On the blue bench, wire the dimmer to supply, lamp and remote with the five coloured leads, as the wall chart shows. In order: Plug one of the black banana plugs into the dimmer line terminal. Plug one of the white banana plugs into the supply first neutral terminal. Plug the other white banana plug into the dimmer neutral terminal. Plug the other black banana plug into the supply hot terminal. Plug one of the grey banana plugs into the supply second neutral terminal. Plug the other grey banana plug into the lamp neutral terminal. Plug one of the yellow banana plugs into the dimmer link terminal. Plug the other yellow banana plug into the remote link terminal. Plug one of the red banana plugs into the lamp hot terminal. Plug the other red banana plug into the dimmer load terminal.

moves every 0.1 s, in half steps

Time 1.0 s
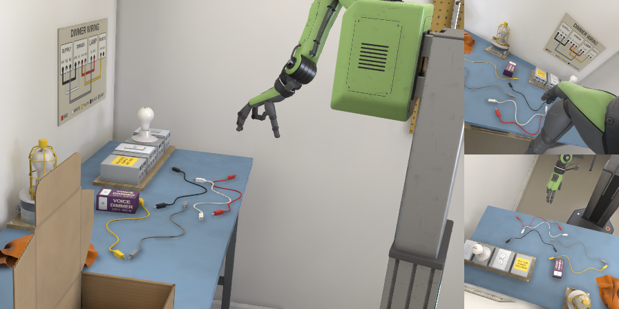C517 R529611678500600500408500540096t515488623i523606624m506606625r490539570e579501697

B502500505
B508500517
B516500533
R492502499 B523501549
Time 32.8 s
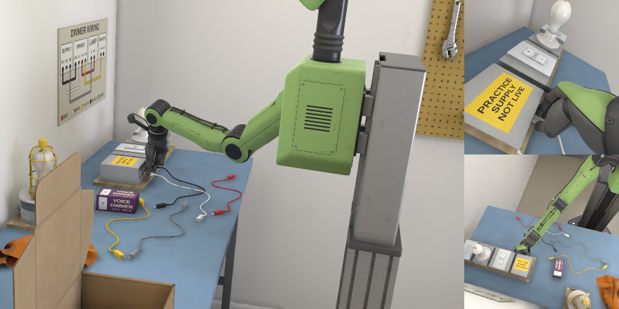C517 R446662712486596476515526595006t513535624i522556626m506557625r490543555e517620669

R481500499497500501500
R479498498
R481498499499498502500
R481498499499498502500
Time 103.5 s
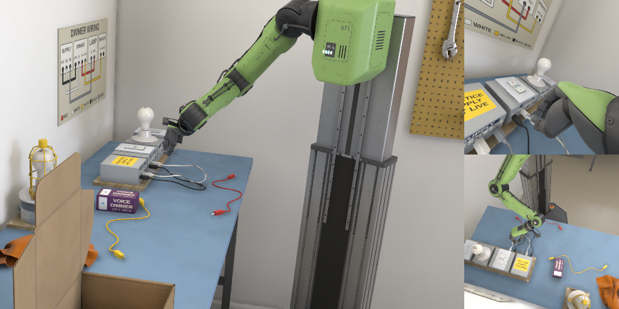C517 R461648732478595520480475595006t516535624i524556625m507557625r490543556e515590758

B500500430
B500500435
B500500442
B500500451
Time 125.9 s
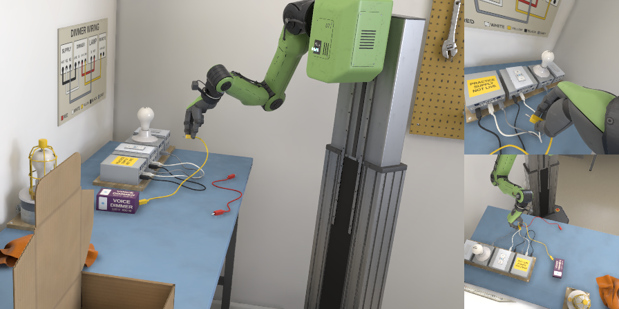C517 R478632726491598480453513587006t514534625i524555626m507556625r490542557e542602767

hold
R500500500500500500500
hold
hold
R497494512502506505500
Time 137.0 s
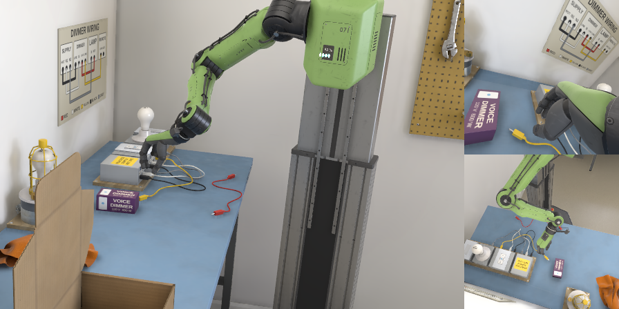C517 R451648681478598498421484559022t515528625i524565626m507565625r490540566e487575734

R500510500501500498500
R499522502500502496500
R498538504499502493500
R497548503497502492500
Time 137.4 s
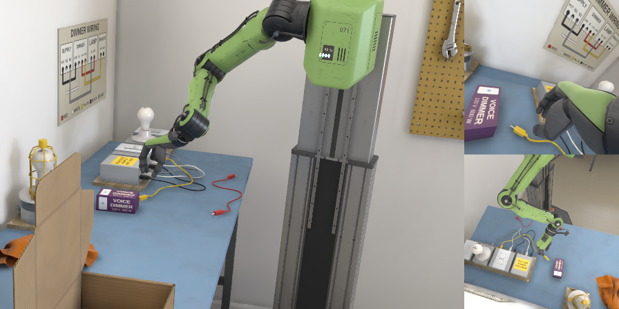C517 R450653682481598498421486560022t515528625i524565626m507565625r490540566e490578734

R497542501497502492500
R499528502
R502514501499500497500
R502504501
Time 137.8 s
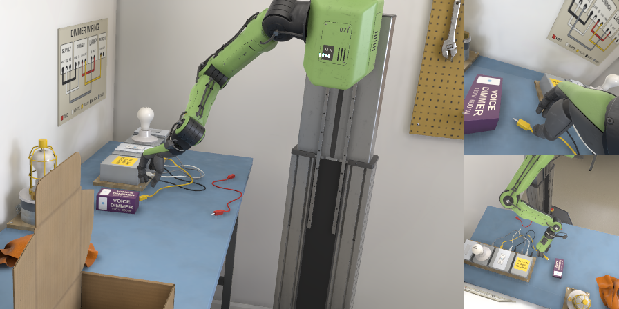C517 R450659682485599497421490561022t515528625i524565626m507565625r490540566e493582733

hold
hold
hold
R495504496
R491512490501500498500
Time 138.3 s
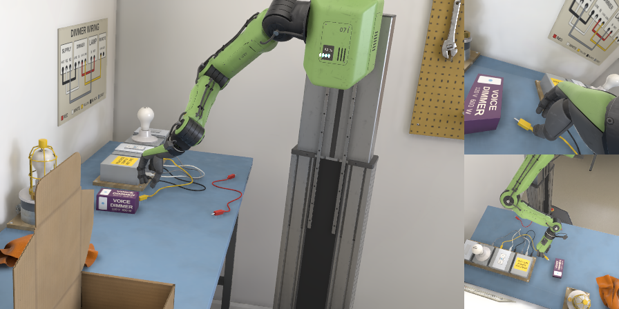C517 R450660682486599497421491561022t515528625i524565626m507565625r490540566e493582733

R487528484500500496500
R484538482498502495500
R487536486498502495500
R494530493498500495500
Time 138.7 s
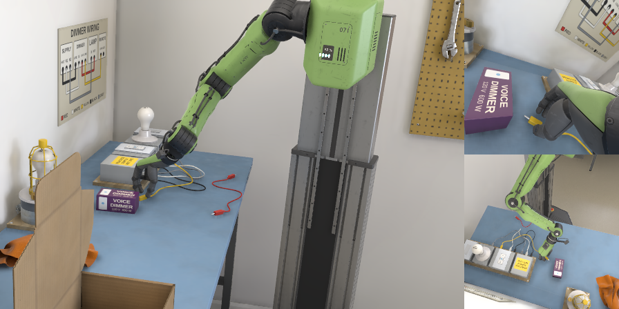C517 R447668678490599496422494562022t515528625i524565626m507565625r490540566e495588728

R498520499
R500510500
hold
hold
Rt500505500i500495500m500497501
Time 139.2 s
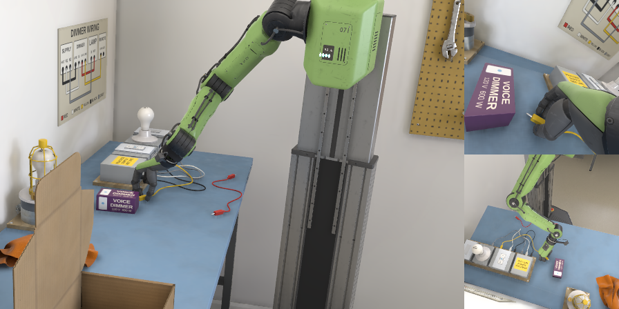C517 R447670678491599495421496562021t515529624i524565626m507565625r490540566e496590727

Ri500494500m500496501
Rt500506500i500493500m500495500
Rt500505500i500493500m500494500
Rt500505500i500493500m500494500
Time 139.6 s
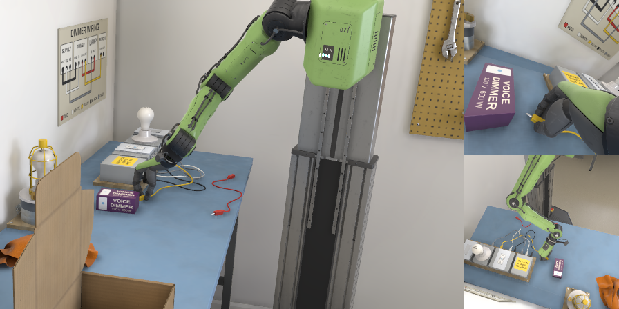C517 R447670678491599495421496562011t515533625i524559626m507560625r490540566e496590727

Rt500500499i500498499m500494500
Rt501507498i499495498m499497498
Rt502518493i498491496m499494496r500500498
R500502500t503528489i497487495m499491494r500500497
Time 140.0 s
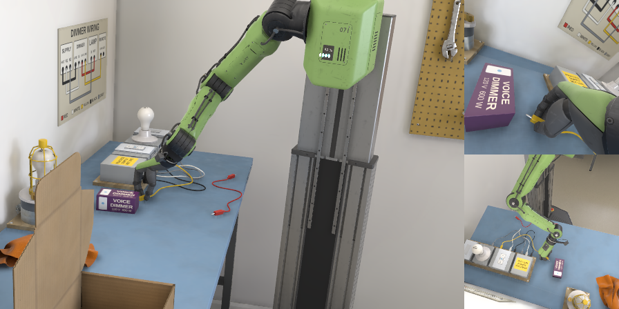C517 R447670678491599495421496562008t515534625i524556626m506557625r490540565e496590727

Rt504529488i497486494m499489494
Rt504527489r500500497
Rr500500497
hold
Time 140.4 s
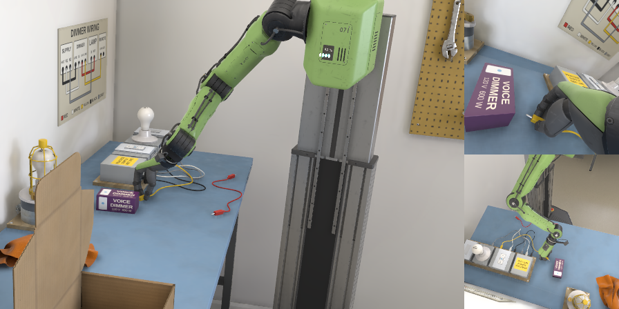C517 R447670678491599495421496562006t514535624i524556626m506557625r490540560e496590727

Rr500501497
hold
R500498500
R500488500r500501498
R500474500502500505500
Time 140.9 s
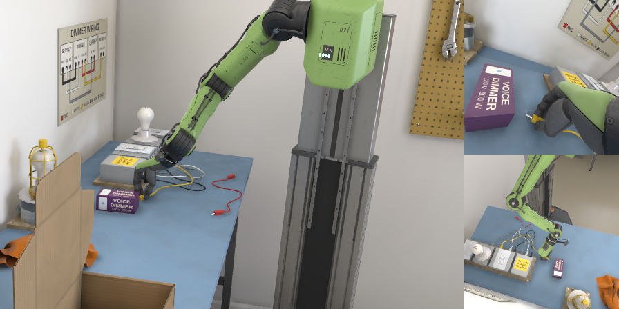C517 R447669678490599495421495562006t514535624i524556626m506557625r490541558e496589727

R503454508503502508500
R509436521508506512500r500501499
R516430550513514516500
R524434577516524520500
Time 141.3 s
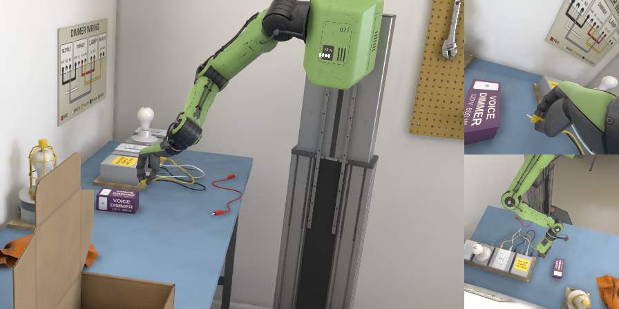C517 R448656684482598502426485565006t514535624i524556626m506557625r490543556e491582732

R531446597519532521500
R531462606519536521500
R531478611520536519500
R532490609518534519500
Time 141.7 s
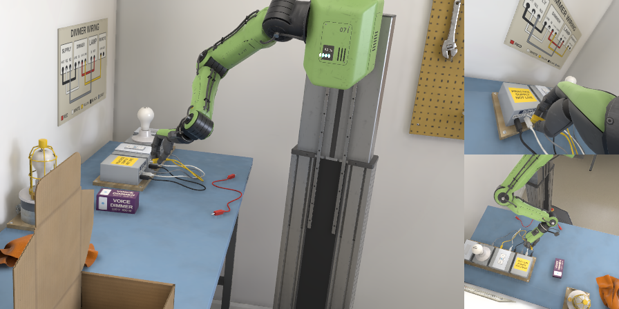C517 R455647707470593521447465577006t514535624i524556626m506557625r490543556e492574739

R527500596515530515500
R522506577512526512500
R515506552508518508500
R511502531504510506500
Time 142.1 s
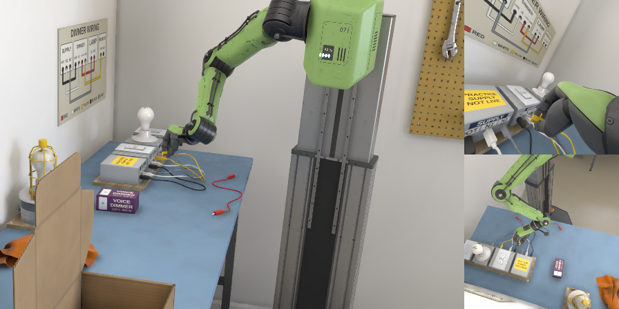C517 R460648724466587535466454582006t514535624i524556626m506557625r490543556e496574743

R505500513
R501500503502502501500
hold
hold
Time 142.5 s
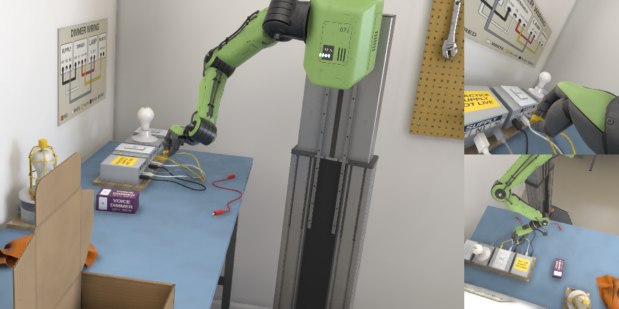C517 R460648726466586537469452582006t514535624i524556626m506557625r490543556e497574743

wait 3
R501500498
hold
hold
R500500500
Ri496485494 B500500499
B499500492
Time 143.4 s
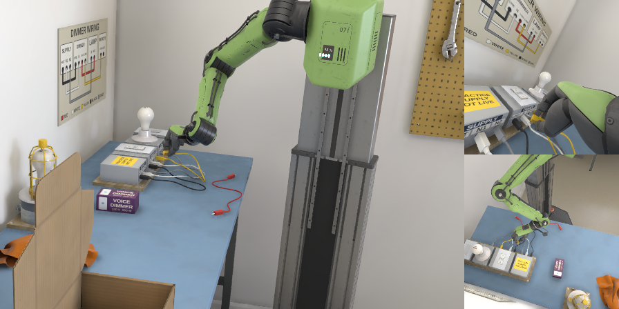C517 R460648726466586537469452582006t514535624i524556626m506557625r490543556e497574743

B497500477
R501500503 B494500460
B492500447
B491500437
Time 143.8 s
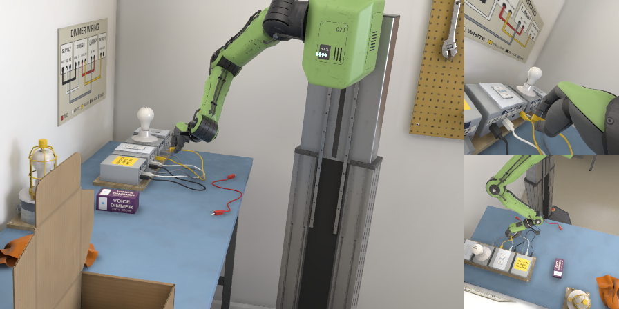C517 R466648741470586541477452585006t514535624i523556626m506557625r490543556e504574754

R503500503 B490501432
B490501431
B490501435
B491500443
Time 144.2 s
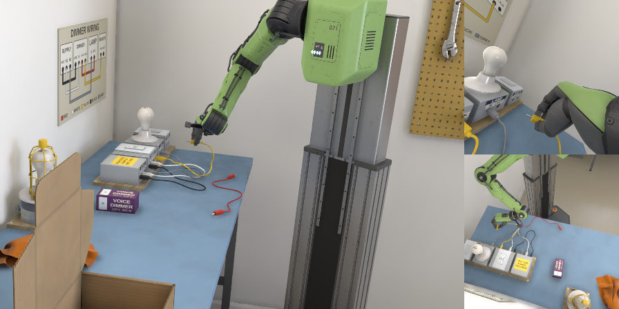C517 R482648768479587546495452588006t514535624i523556626m506557625r490543556e522574773

B493500453
R499498497 B496500467
B498500482
R498500495
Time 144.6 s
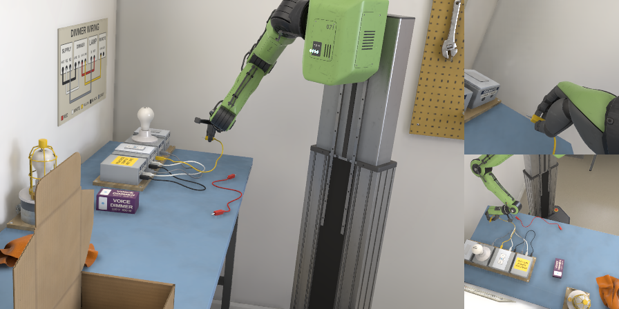C517 R493648781484587548505453588006t514535624i523556626m506557625r490543556e533574782

R497500497
hold
hold
hold
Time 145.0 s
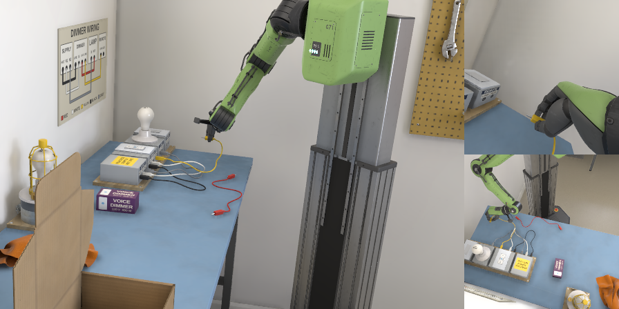C517 R492648780484586548505452588006t514535624i523556626m506557625r490543556e533574781

R492500508503502499500
R482502516507502499500
R465508531512506497500
R450516542517512496500
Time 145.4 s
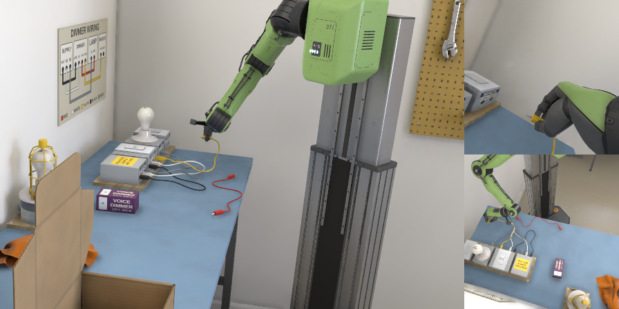C517 R490648783486585551505449586006t514535624i523556626m506557625r490543556e530576780

R446524545515518495500
R452528541511520494500
R466522529507516494500
R482514516504510495500
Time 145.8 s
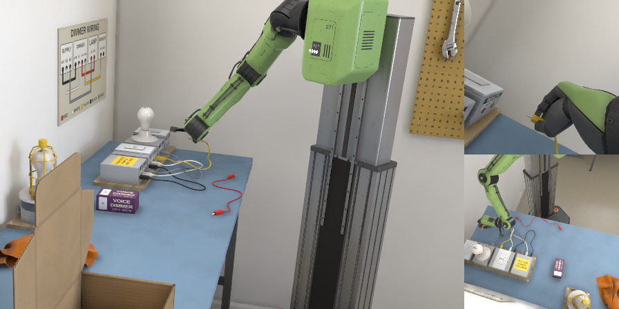C517 R479654793498579561514440579006t514535624i523556626m506557625r490543556e524584772

R495506507
R499500502
hold
hold
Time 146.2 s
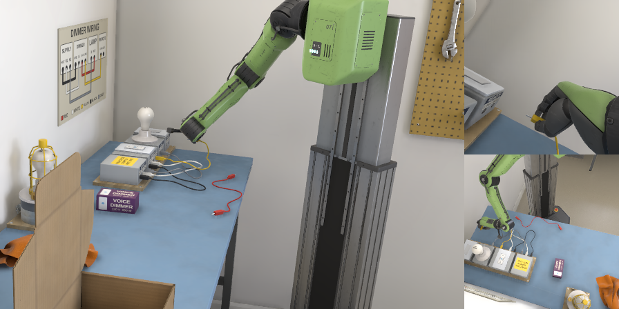C517 R478655794500579561515439578006t514535624i523556626m506557625r490543556e523585771

hold
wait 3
R491502501499500502500
R480504500
R464506502497500503500
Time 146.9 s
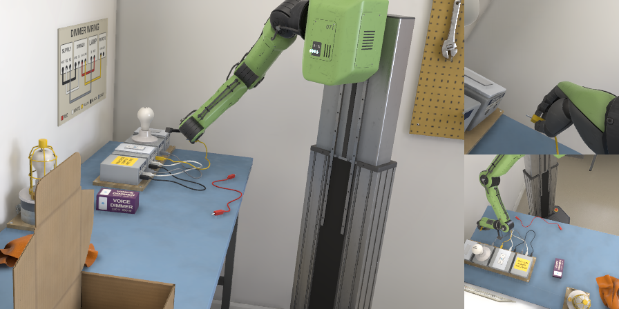C517 R477655795499579561516440579006t514535624i523556626m506557625r490543556e522585770

R451510503494498504500
R448522506490498504500
R452530506487498505500
R464526504490498504500
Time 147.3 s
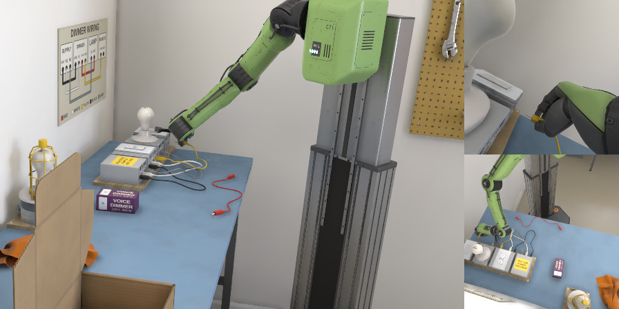C517 R465660796496583555517446583006t514535624i523556626m506557625r490543556e517587766

R475518503493498501500
R480510502496500500500
R480502502497500501500
R482500501
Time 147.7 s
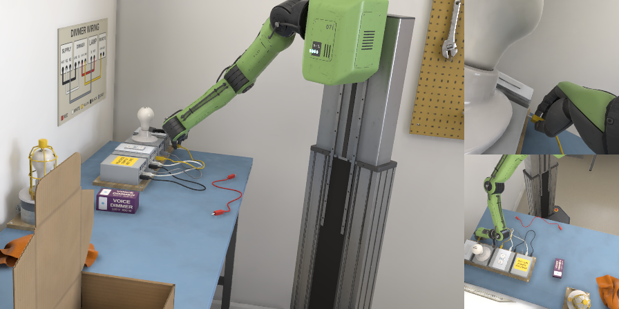C517 R461662796495586551517450585006t514535624i523556626m506557625r490543556e514588763

R484500502497498501500
R488498502
R493498501
hold
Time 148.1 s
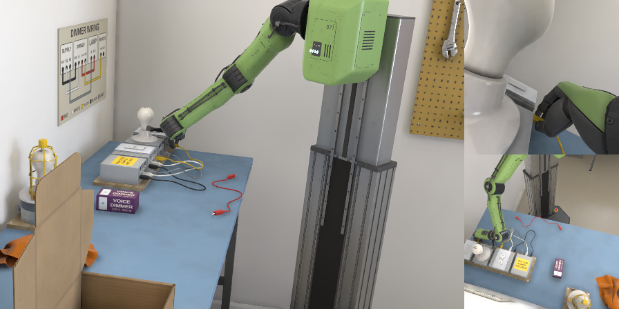C517 R458662797495586550517451586006t514535624i523556626m506557625r490543556e513588762

hold
R494500500
R492498499
R487498499
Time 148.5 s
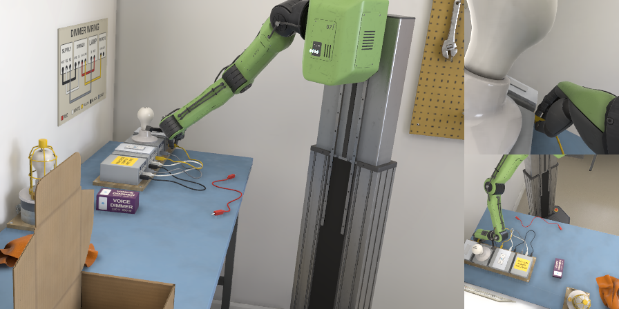C517 R457662797495586550517451586006t514535624i523556626m506557625r490543556e513588762

R487500501498500499500
R485500500497500501500
R481500499
R479500498
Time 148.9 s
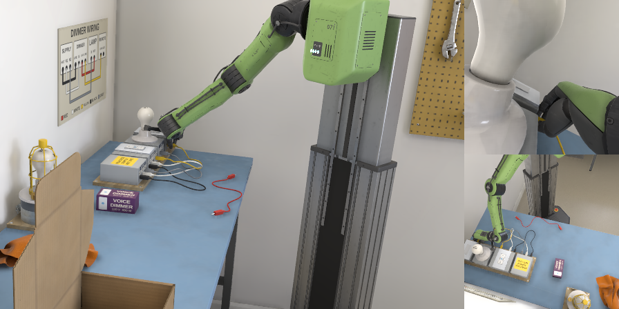C517 R456662797495587549517452586006t513536624i523556626m506557625r490543556e511588760

R478500500
R481500499497498501500
R479498498
hold
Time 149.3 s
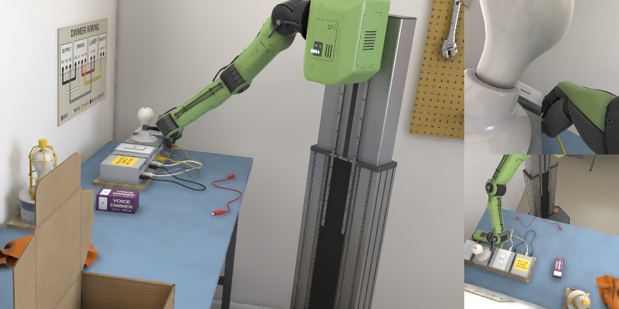C517 R455662797496587549517453586006t511536624i523556626m506557625r490543556e510589759

hold
hold
R488498497499498502500
R495498496
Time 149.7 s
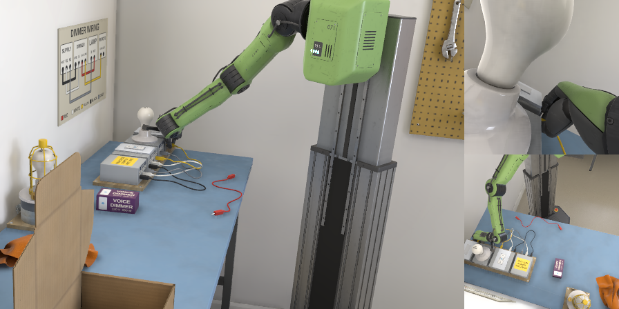C517 R455662797495587549517452586006t511536624i523556626m506558625r490543556e510589760

R500498496502498501500
R502498494
hold
Rt504526489m500488494
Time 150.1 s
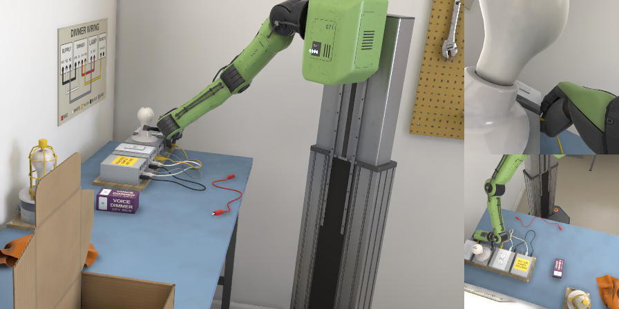C517 R455662797495587550517452586006t513536624i523557626m506558625r490543556e511588761

R500498496
hold
Rt503520493i498488496m499491496
Rt501507498i499496499m499497499
R502498496t500499500i500501500m500501500
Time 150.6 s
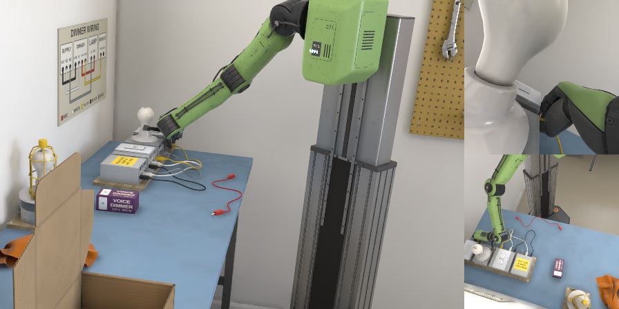C517 R455662797495587550517452586008t513535624i523557627m507558625r490543556e511588761

Rt500498500i500502500m500502500
R501496498t500497499i500503499m500503499
R501496498t500496499i499503499m500503499
R503494499502500501500t500497500
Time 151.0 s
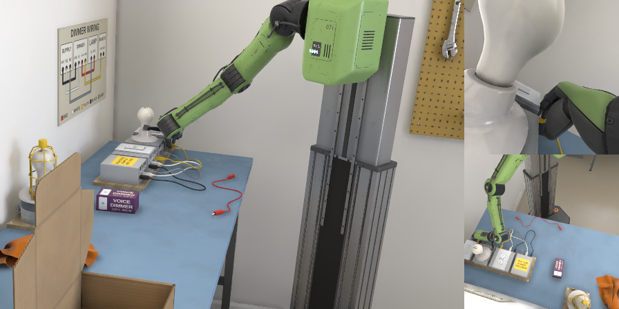C517 R455662796494586550517452586015t513532623i523561626m507562625r490543556e512588761

R507488499504500500500t501499501i500504500r500499503
R515480500506500500500t502497501i501505500m499503501r500499505
R541466496513498501500i501504500r500499505
R570456488517496501500i501502500r500499505
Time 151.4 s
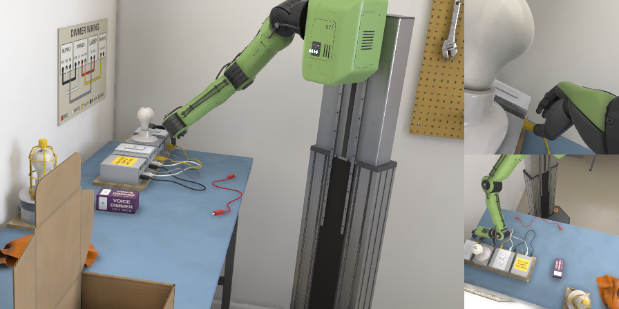C517 R462656796494582556516445582022t514529624i523566626m506565625r490542561e514586765

R592464472511488494500r500499505
R605480457500482485500r500499504
R606498445488476477500
R601508434477472471500
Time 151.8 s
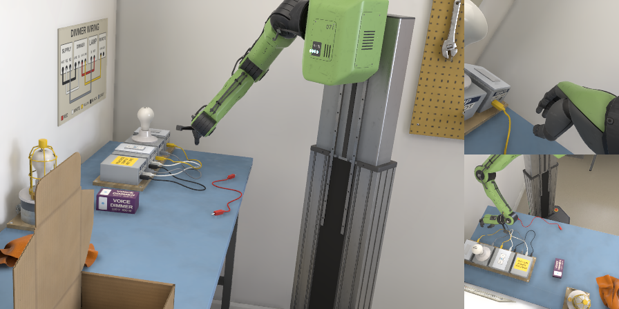C517 R483652785495585552496448585022t515528624i524566626m506565626r490540566e526579776

R599514429470470468500
R597518430465470470500
R597520428461474473500
R595518429461478475500
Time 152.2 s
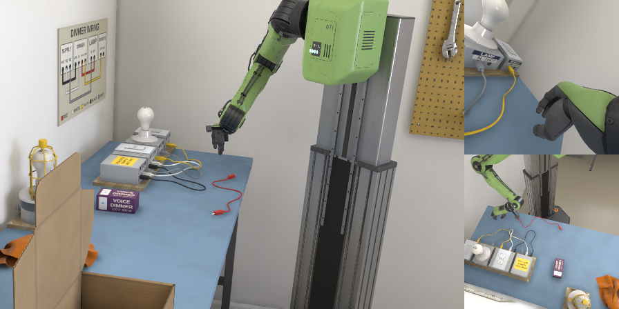C517 R504656769505596528469475592022t515528624i524566626m506565626r490540566e538574783

R589518433462482477500
R579516442467488482500
R556512459478494486500
R537508474486496492500
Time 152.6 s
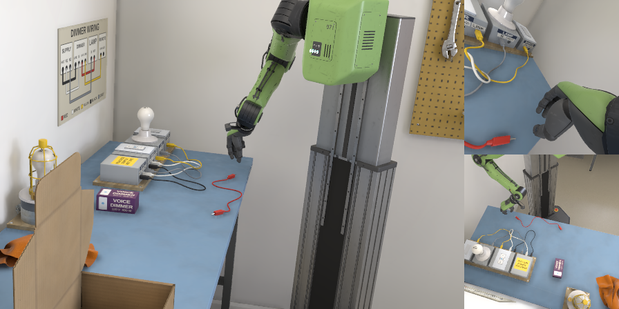C517 R518659758515599509460498592022t515528624i524566626m506565626r490540566e549571785

R518506488
R506502496496500498500
hold
hold
hold
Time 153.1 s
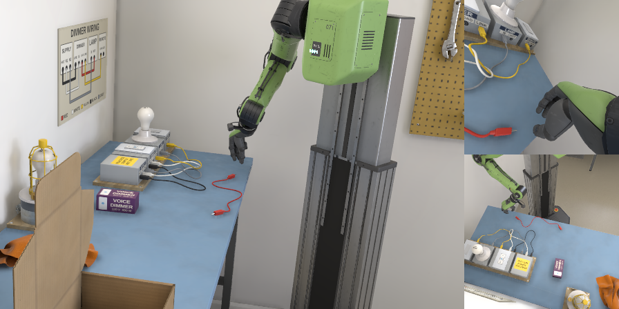C517 R520659757516599506460501592022t515528624i524566626m506565626r490540566e551570785

B496500508
B488500522
R500500500 B479499538
R502500501500500500500 B472499550
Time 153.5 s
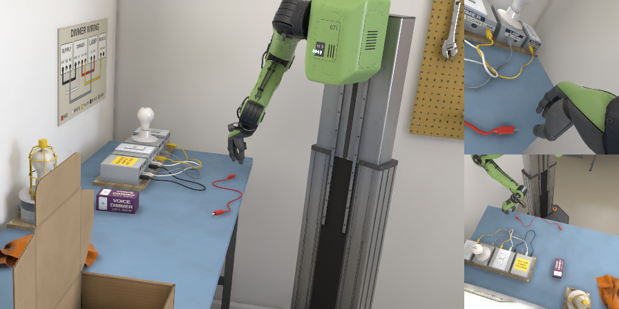C517 R519659755515599507454501589022t515528624i524566626m506565626r490540566e549571786

B467498559
B463498567
B461498570
B462498569
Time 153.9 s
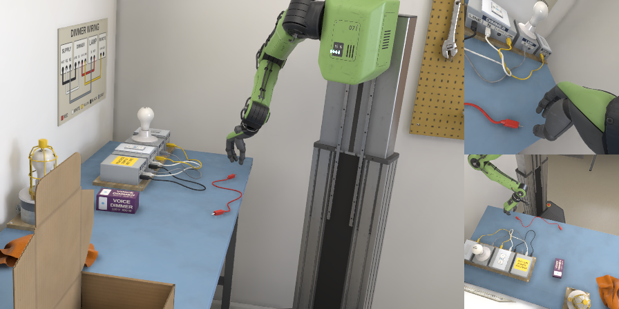C517 R518659753514599510438500578022t515528624i524566626m506565626r490540566e541571788

R500500500 B464498566
B468498559
B474499548
B482499533
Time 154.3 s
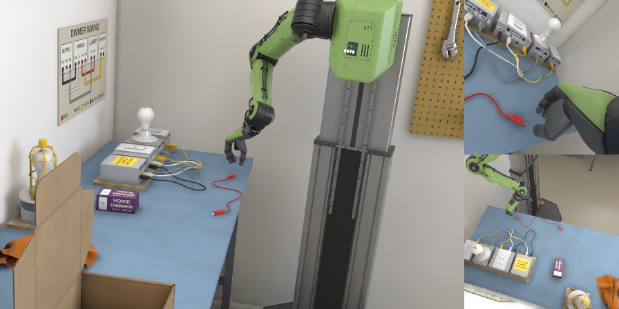C517 R518659750511599512425501566022t515528624i524566626m506565626r490540566e534571788

B490499519
R500500500
hold
hold
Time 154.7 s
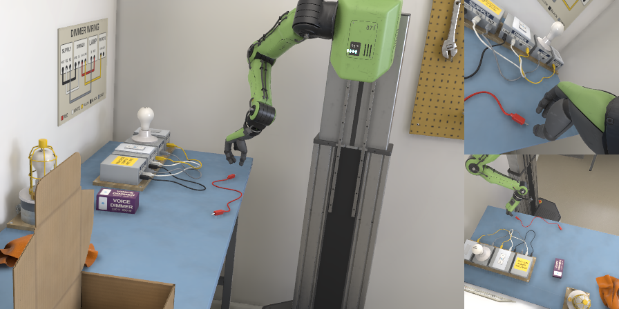C517 R518659749511599513423501563022t515528624i524566626m506565626r490540566e533571788

hold
hold
B500500500
R498500499
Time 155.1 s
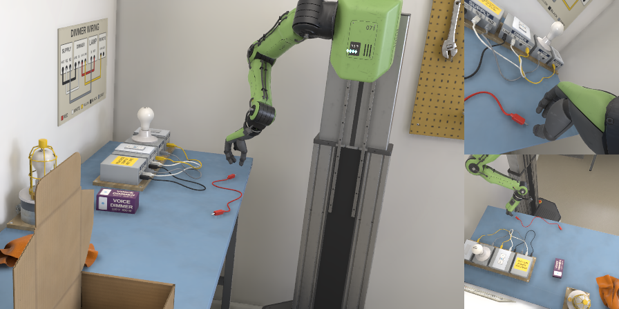C517 R518659749511599513423501563022t515528624i524566626m506565626r490540566e533571788

hold
hold
hold
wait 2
R496504494500498500500
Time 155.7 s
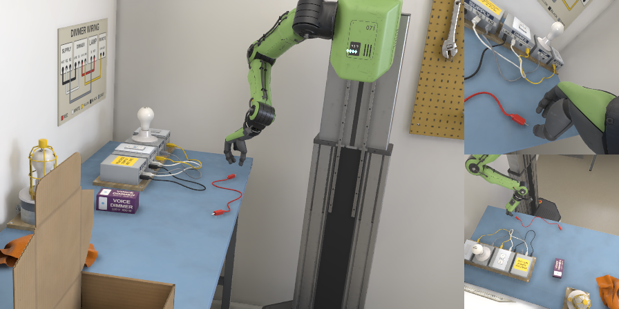C517 R517659749511599513422500563022t515528624i524566626m506565626r490540566e533571788

R491512485
R486526477
R482536471498500499500
R484538476499500497500
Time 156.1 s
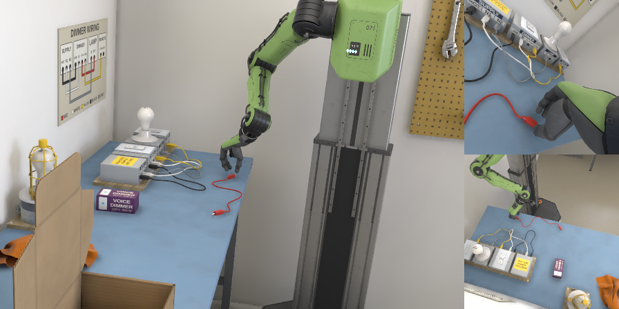C517 R514665744512599512422501563022t515528624i524566626m506565626r490540566e534577785

R490534487
R496522494
R499512497498500499500
hold
